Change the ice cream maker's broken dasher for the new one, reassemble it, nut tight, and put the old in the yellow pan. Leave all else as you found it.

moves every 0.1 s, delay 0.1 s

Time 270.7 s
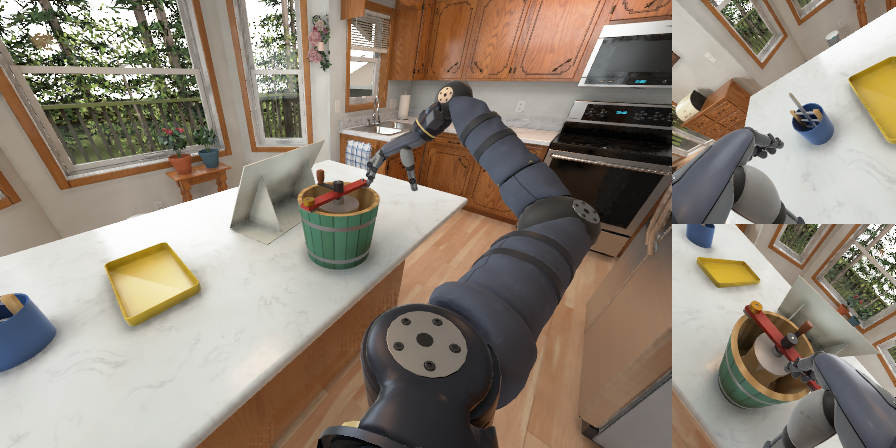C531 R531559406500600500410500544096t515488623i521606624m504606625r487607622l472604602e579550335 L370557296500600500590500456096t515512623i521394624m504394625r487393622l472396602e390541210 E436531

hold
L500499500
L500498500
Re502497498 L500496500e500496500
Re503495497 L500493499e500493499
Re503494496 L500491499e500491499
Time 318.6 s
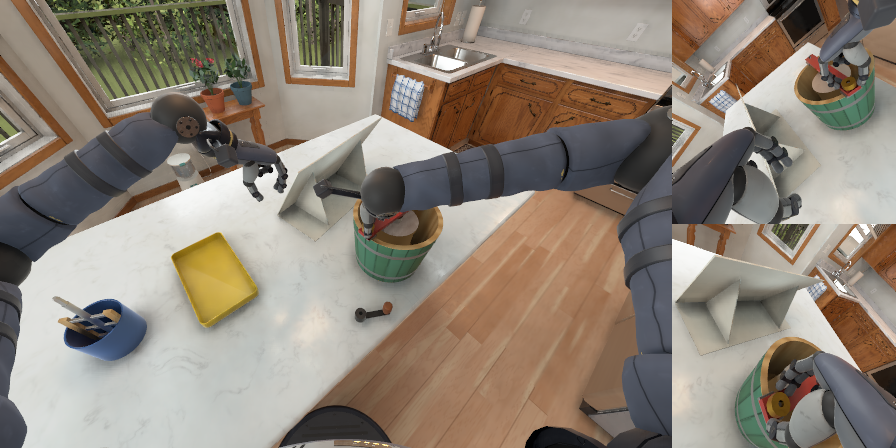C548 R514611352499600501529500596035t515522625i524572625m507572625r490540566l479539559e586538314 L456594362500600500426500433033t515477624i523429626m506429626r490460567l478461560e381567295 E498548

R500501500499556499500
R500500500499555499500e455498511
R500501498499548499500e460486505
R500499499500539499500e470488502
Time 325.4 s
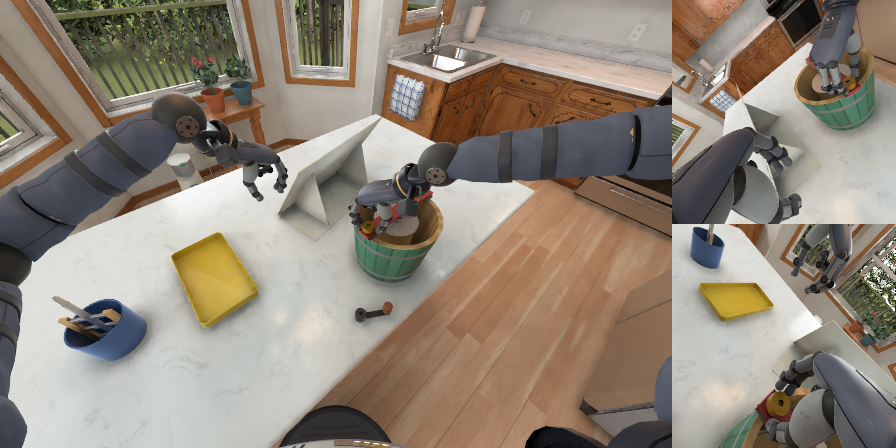C548 R514611352500600500413500549035t515522624i524572626m507572625r490540566l478540558e598529304 L456594362500600500426500433033t515477624i523429626m506429626r490460567l478461560e381567295 E498548

R499499499500525500500e501504501
R500500500500526500500
R501500501500526500500l500499501
R500499501500532500500
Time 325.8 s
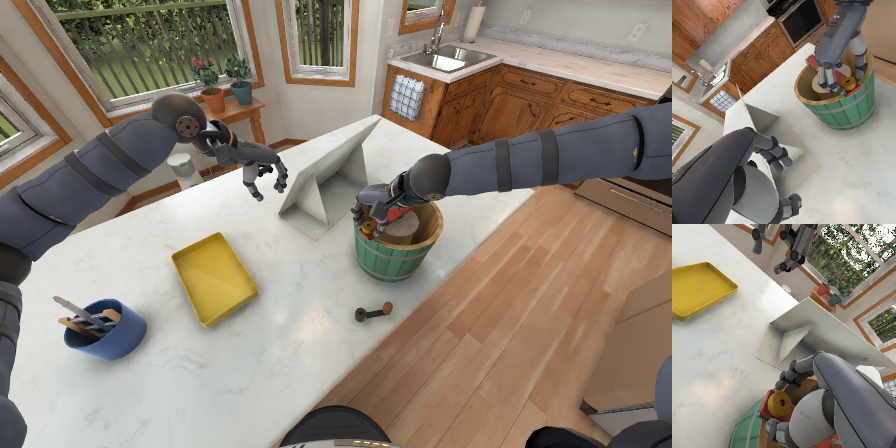C548 R514611351500600500440500580035t515522624i524572626m507572625r490540566l479540559e596527305 L456593362500600500426500433033t515477624i523429626m506429626r490460567l478461560e381567295 E498548

R499500500500543500500
R498500500500551500500e467502520
R499500501500554500500
R499500501500555499500e453498521
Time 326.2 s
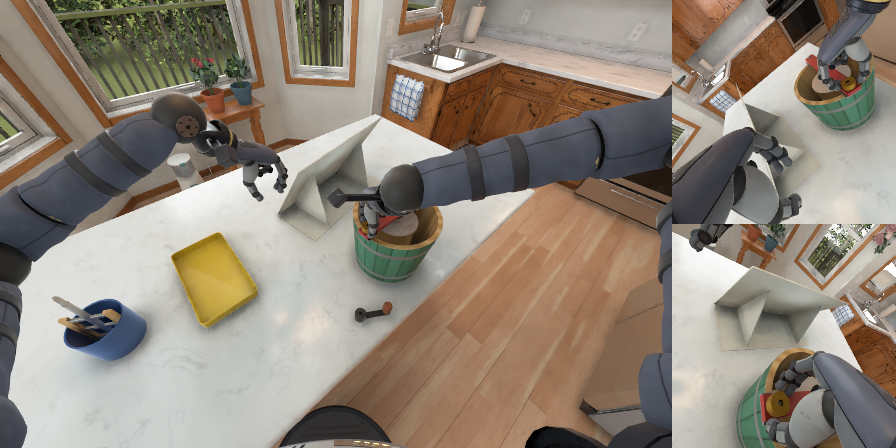C548 R514611352499600500501500600035t515522624i524572626m507572625r490540566l479539560e589529310 L456593362500600500426500433033t515477624i523429626m506429626r490460567l478461560e381567295 E498548

R500500500500556499500
R500500499500556499500e453505516
R500501499499556499500
R500500499499551499500
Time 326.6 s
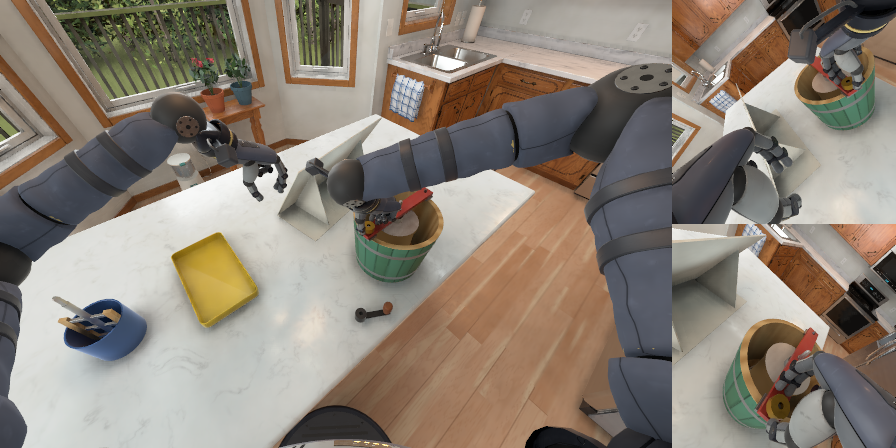C548 R514610352499600501574500567035t515522624i524572626m507572625r490540566l479539560e570530318 L456593362500600500426500433033t515477624i523429626m506429626r490460567l478461560e381567295 E498548

R500500499499543500500
R500501499499530500500e483507504
R500501499499514500500
hold
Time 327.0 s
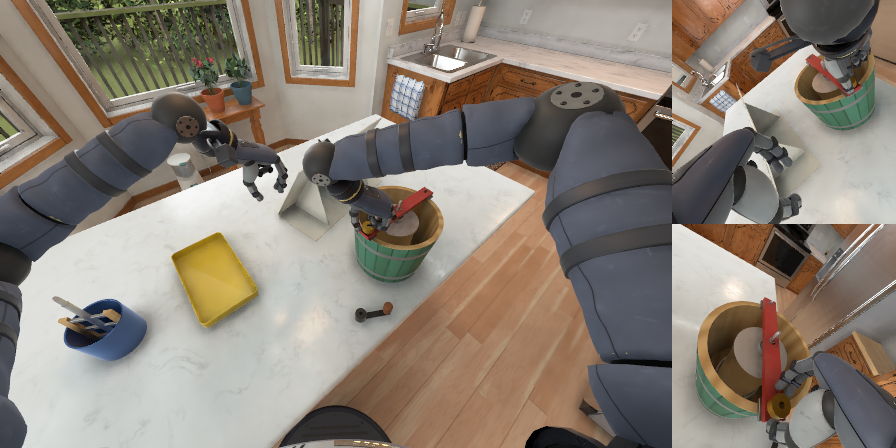C548 R514611352500600500598500518035t515522624i524572626m507572625r490540566l479539560e559536321 L456594362500600500426500433033t515477624i523429626m506429626r490460567l478461560e381567295 E498548

R500499499500500500500
hold
Rt500505500i500494500m500495500
R499500500500499500500
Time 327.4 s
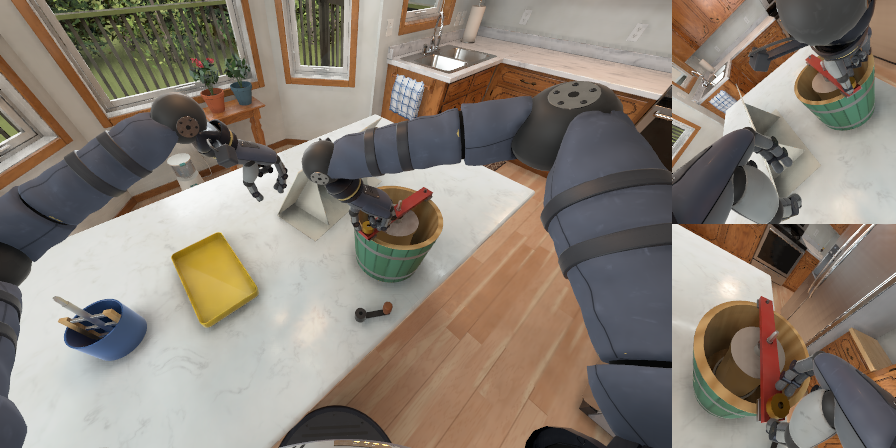C548 R514610352500600500598500517035t515522624i524571626m507572625r490540566l479539560e558535321 L456594362500600500426500433033t515477624i523429626m506429626r490460567l478461560e381567295 E498548

R499500499t500505500i500494500m500495500
Rt500504500i500494500m500495500
R500499499500499500500t500499500i500498500m500495500
Rt500502499i499497499m500499499
